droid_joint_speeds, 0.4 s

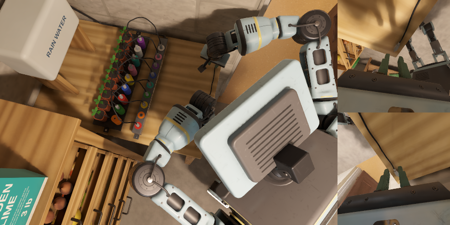R joints 148 40 -118 99 -78 84 -52, 537 -260 75, 3 -16 -99, 97 25 -1, 24. L joints 140 10 -100 102 -60 97 38, 377 36 87, -23 29 -93, -78 -63 0, 24. Torso joints 353. Base. Camera 320 202 1030, 22 -16 -96, -73 -68 -5

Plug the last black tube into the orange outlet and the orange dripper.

[-0.11, 0.10, -0.11, 0.24, -0.72, 0.03, -0.23, 0.78, -0.06, -0.35, -0.33, -0.17, 0.08, 0.15, -0.37, 0.78, 0.001, 0.000, 0.000, 0.000]
